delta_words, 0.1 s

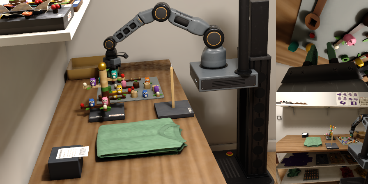R -199 702 2231, -2 100 -2, 75 0 -66, 30. Base. Camera 1594, -3 34 94, 100 8 0

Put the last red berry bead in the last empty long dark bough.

R left 3 down 10 away 32 tipaway 1 cw 5 tipright 1 B500500500
